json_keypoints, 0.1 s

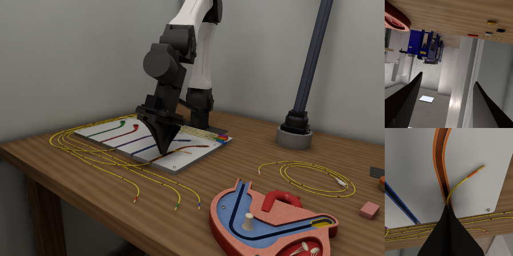R 342 -218 846, 38 1 -92, -1 100 0, 2. L 355 299 945, 90 -12 -41, 14 99 1, 75. Camera 782 154 1089, -79 -53 -31, -57 82 5
{"right": {"points": [295.9, -219.2, 956.6, 341.7, -229.4, 845.6, 341.4, -207.4, 845.6]}, "left": {"points": [246.9, 313.5, 993.9, 362.1, 345.7, 945.3, 348.9, 251.6, 944.6]}}

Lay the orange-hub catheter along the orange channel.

{"right": {"points": [273.6, -216.9, 956.6, 319.2, -228.0, 845.6, 319.6, -206.3, 845.7]}, "left": {"points": [247.0, 313.4, 993.9, 362.1, 345.6, 945.3, 348.9, 251.5, 944.6]}}
